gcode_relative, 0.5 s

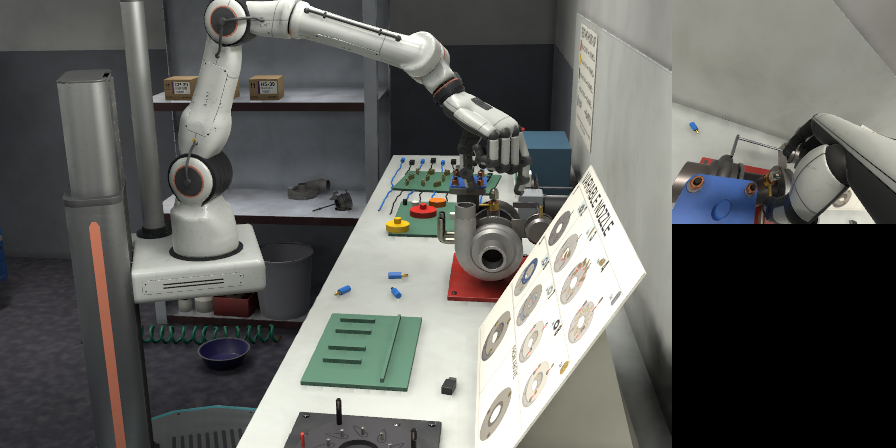R 635 -324 1026, 4 -5 -100, 73 -68 6, 52, tips 21 16 176, 22 117 178, 9 61 105, -14 57 94, -31 55 85. Base. Camera 27 -1835 1450, 17 94 -30, 98 -19 -3

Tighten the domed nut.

G91 G1 X-3.0 Y2.0 Z27.7 A-0.4 B-0.4 C9.3 S52.4
